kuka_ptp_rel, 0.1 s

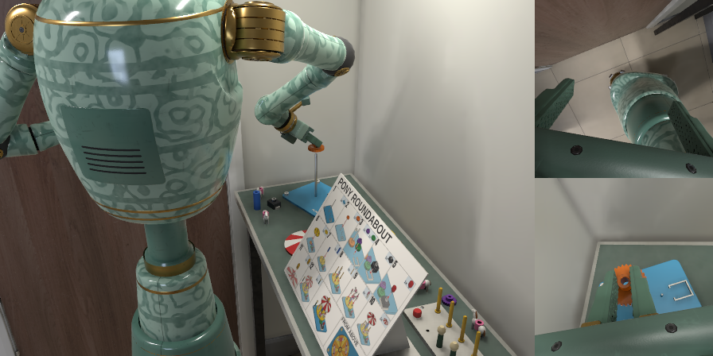R joints 70 28 -118 85 58 -99 -16, 501 -289 201, 50 -57 -65, -74 -67 1, 15. L joints -11 37 -37 130 46 -106 -104, 236 198 177, 21 -3 -98, -12 -99 0, 110. Torso joints 554. Base. Camera -1016 -500 866, 86 21 -46, 22 -98 -4

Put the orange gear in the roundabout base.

R: PTP_REL {A1 -0.27, A2 -0.32, A3 0.01, A4 -0.53, A5 -0.14, A6 0.22, A7 -0.05}
R: GRIP(8.0)
L: PTP_REL {A1 0.01, A2 0.03, A3 0.03, A4 -0.02, A5 0.04, A6 0.05, A7 -0.03}
